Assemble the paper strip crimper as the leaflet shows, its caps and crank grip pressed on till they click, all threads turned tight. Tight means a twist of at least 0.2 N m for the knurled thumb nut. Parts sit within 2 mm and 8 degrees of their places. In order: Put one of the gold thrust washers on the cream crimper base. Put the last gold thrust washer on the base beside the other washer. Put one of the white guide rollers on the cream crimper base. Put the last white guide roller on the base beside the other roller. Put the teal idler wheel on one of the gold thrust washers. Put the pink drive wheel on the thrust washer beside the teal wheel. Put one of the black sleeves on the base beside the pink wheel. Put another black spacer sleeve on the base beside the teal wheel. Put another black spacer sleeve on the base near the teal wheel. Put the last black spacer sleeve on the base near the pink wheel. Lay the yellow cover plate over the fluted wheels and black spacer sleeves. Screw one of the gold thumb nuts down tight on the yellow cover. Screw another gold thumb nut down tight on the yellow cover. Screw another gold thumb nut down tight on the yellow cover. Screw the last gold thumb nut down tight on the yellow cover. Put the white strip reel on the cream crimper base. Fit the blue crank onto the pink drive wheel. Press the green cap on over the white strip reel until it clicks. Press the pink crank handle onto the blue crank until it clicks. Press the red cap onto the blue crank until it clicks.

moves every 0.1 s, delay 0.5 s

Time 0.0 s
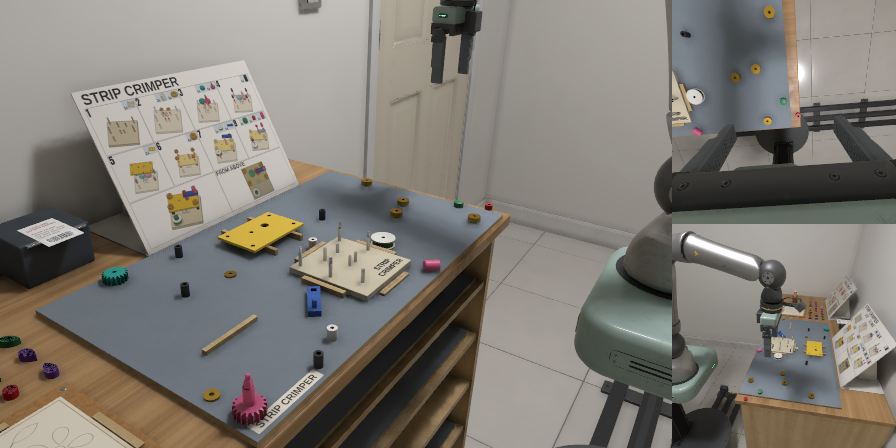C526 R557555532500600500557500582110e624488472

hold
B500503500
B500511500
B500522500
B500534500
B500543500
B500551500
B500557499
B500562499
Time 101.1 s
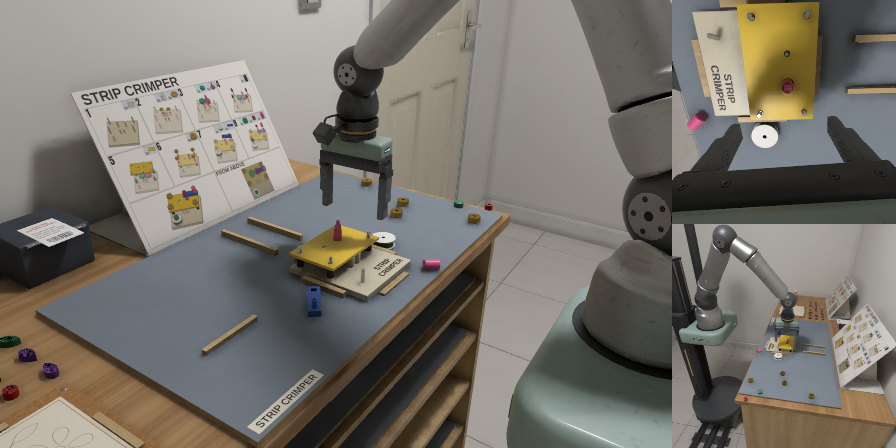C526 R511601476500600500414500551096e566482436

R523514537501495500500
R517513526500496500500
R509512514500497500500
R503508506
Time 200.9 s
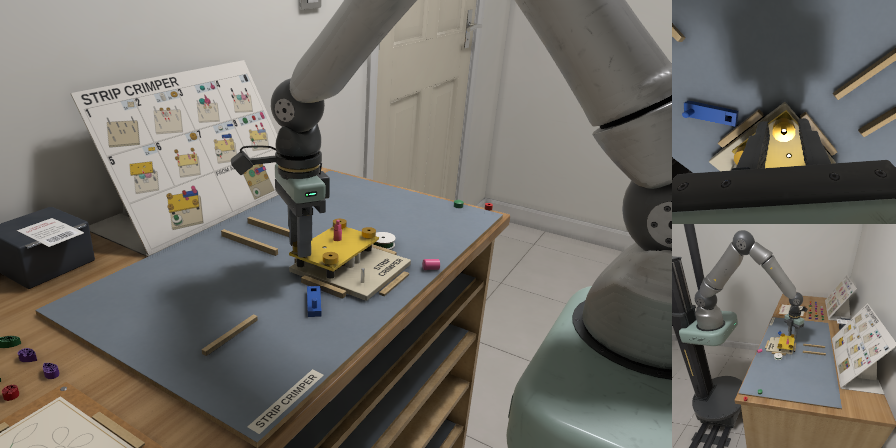C526 R488609454500600500453500588033e545487425

R500500501500442500500
R500500500500446500467
R500500500500467500500
R500500500500489501500
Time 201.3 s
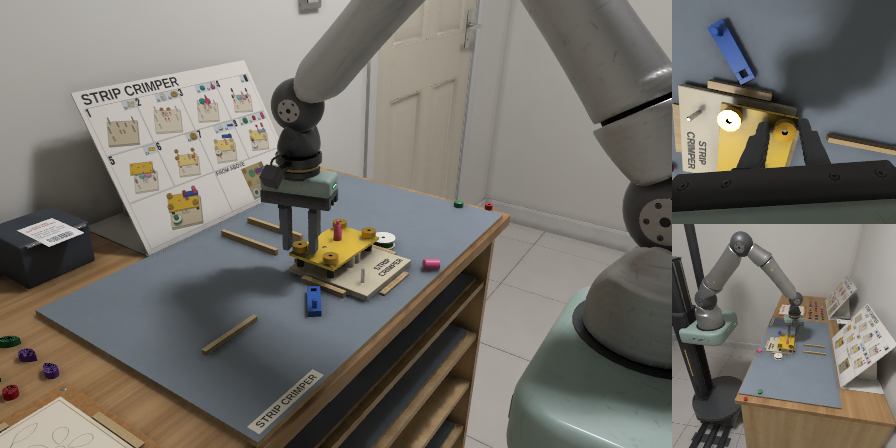C526 R488609454500600500402500519033e549488432

hold
R500500500500504500500
R500500500500525500500
R500501500500548500500
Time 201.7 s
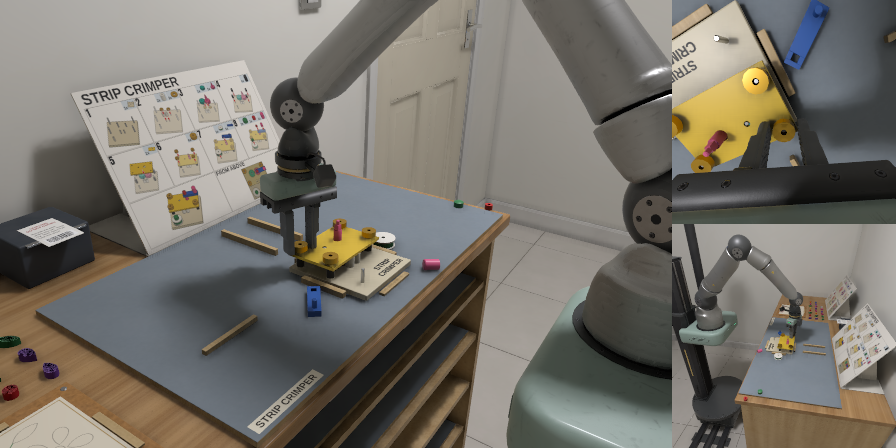C526 R488609454501600500423501437023e554491440

R500501500500557500500
R500500500500558500500
R500500500500558500500
R500501500500559500500
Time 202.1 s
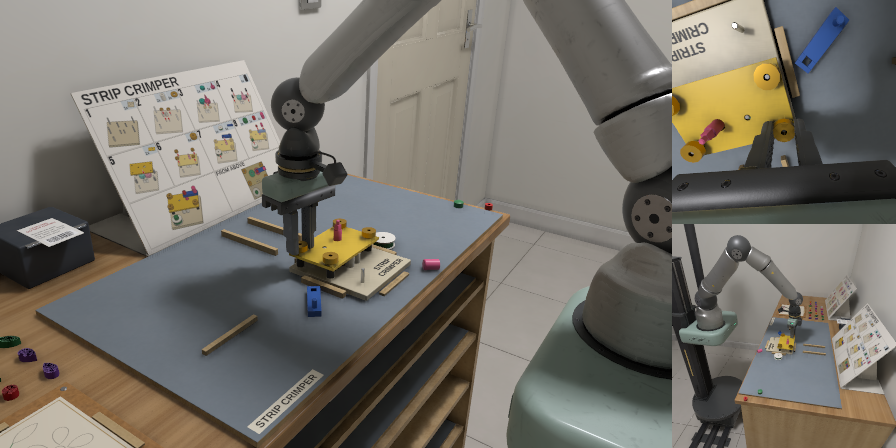C526 R488609454500600500428500431022e554491440

R501501500500558500500
R501501500500558500500
R501501500500559500500
R501501500500558500500e487498480
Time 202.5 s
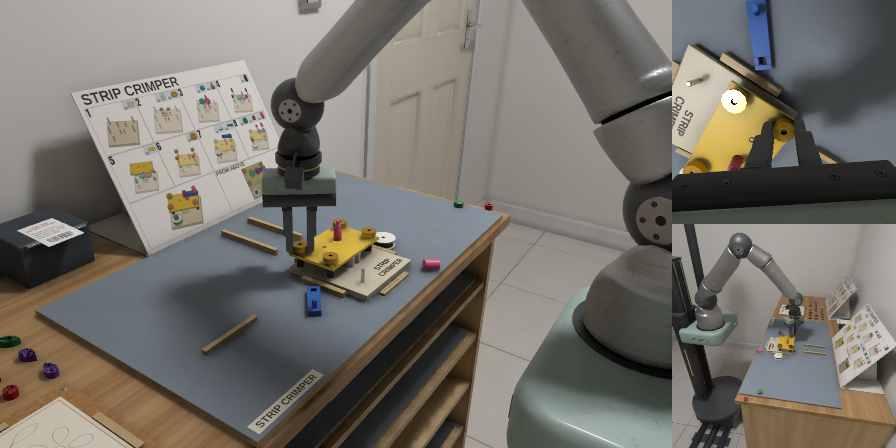C526 R488609454500600500400500503022e550489434

R501501500500558500500
R501501500500558499500
R501501499500559499500
R501501499500559500500
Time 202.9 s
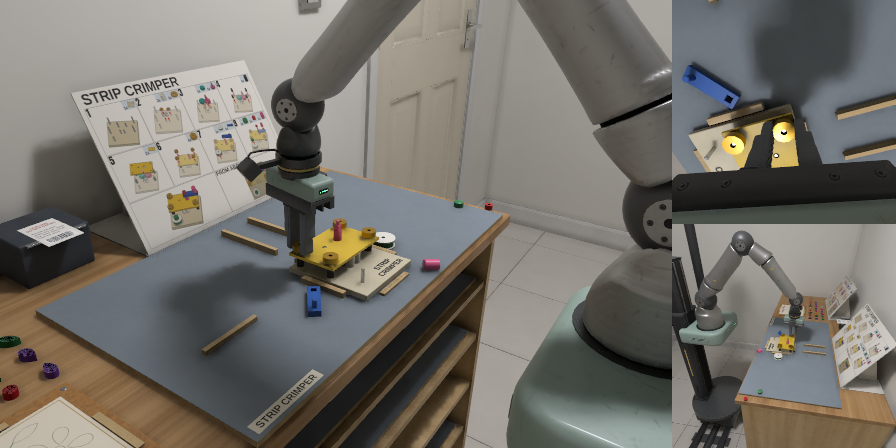C526 R488609454500600500432500573022e546487426

R501501499500558500500
R501501499500558500500
R501501499499558500500
R501501499499558500500
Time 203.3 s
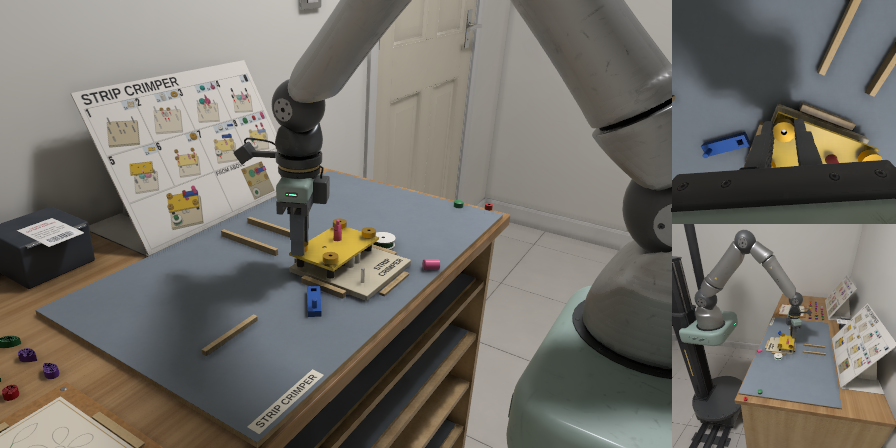C526 R487609454500600500525500597022e541487418

R501501499500559500500
R500501499500558500500
R500501499500558500500
R500501499500558500500
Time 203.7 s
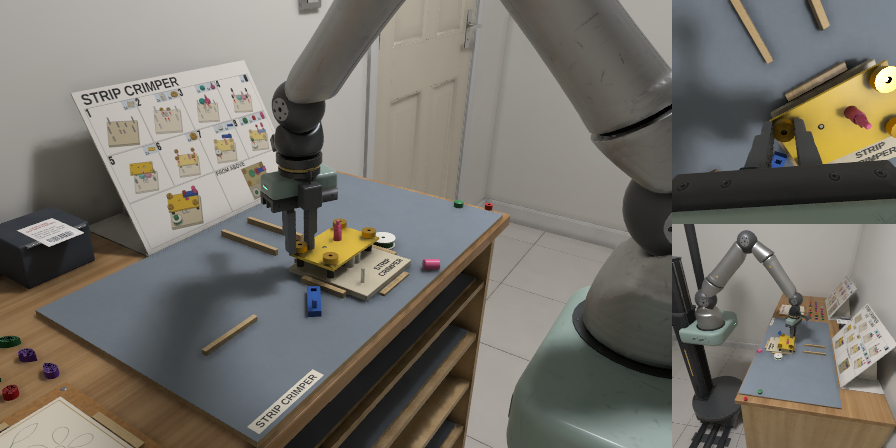C526 R488609454500600500591500541022e536487411

R500501499500558500500
R500501499500554500511
R500500499500534500500
hold
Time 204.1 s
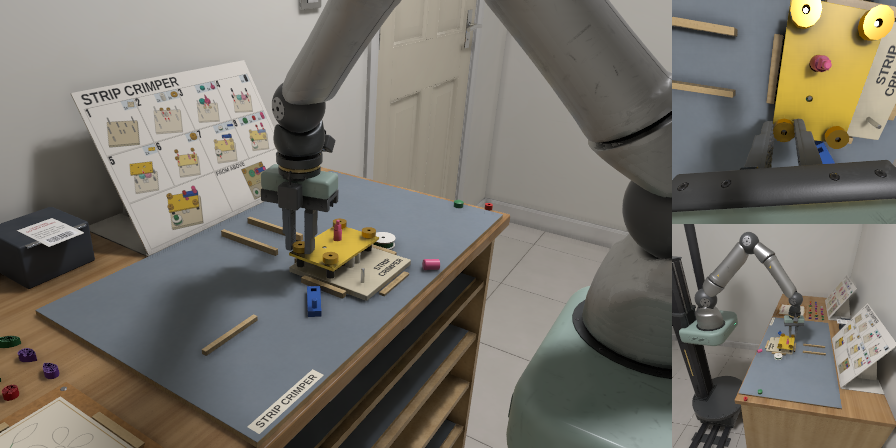C526 R488609454500600500589501454022e531489404

hold
R500501500500496500500
R500501500500476500500
R500500501500455500500
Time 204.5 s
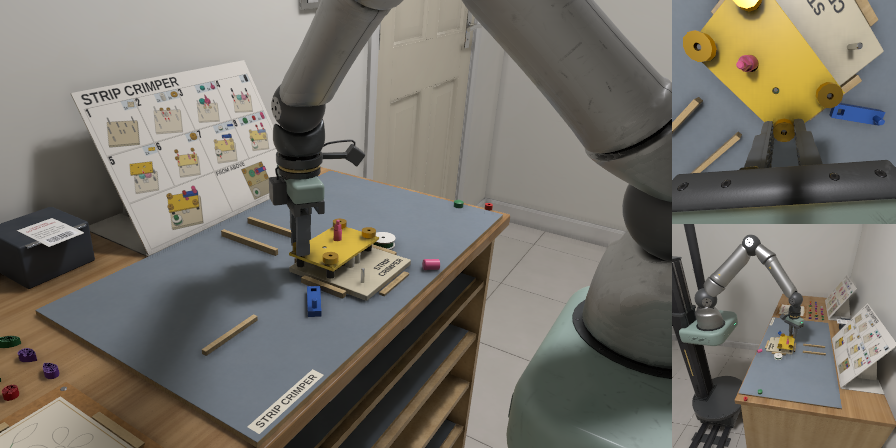C526 R488609454500600500523500403025e526493396

R500499501500446500500
R500499500500445500500
R500500500500445500500
R500500500500444500500
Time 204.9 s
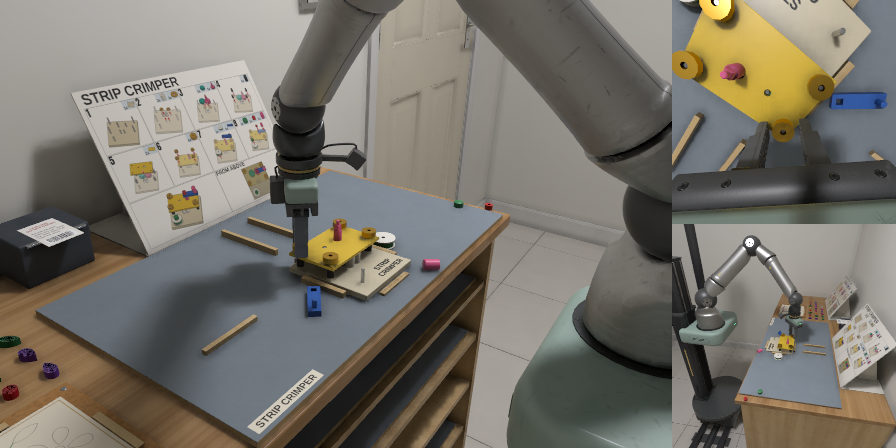C526 R488610454500600500515500401033e526493395

R500500500500444499500
R500500500500445500500
R500500500499445500500
R501500500500445500500
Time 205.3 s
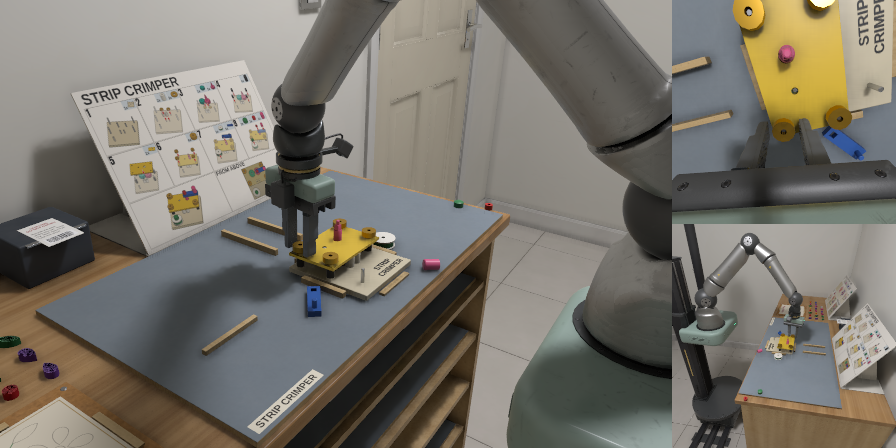C526 R488610454500600500579500438033e530490402

R500500500500444500500
R500500500500444500500e508499513
R500500500500445500500
R500500499500445500500
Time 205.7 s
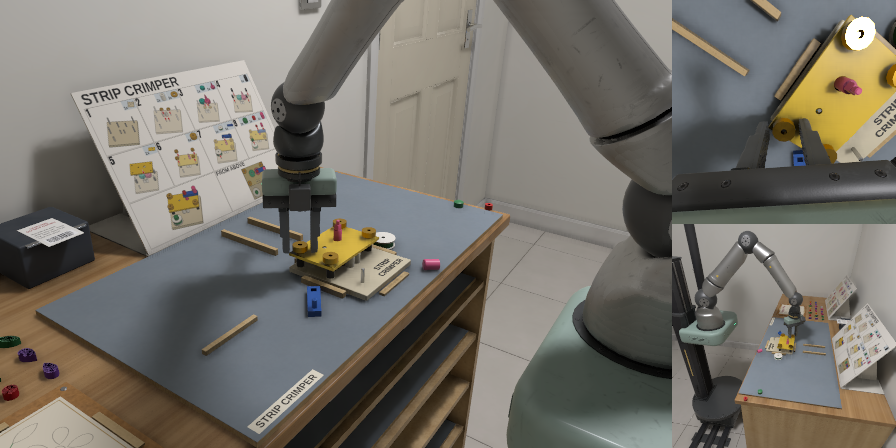C526 R488610454500600500598500518033e535488410

R500500500500444500500
R500500501500445500500
R500500500500445500500
R500500500500444500500
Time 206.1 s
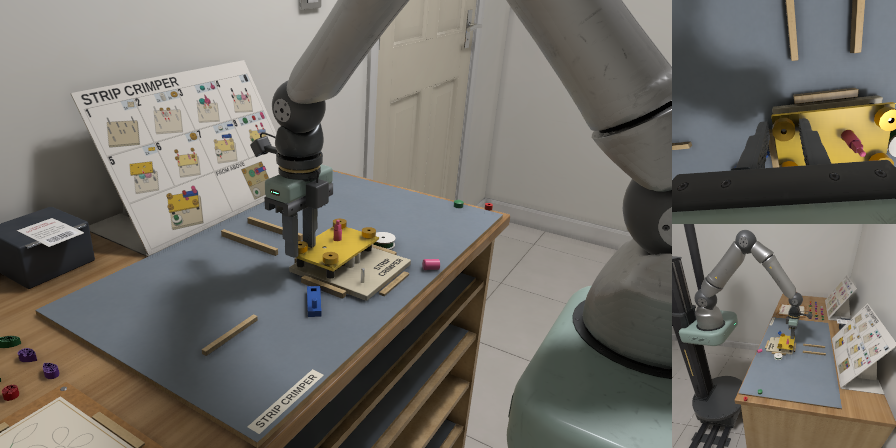C526 R488610454500600500551500586033e539487417

R500500500500445500500
R500500500500445500500
R500500500500444500500
R500500500500444500500
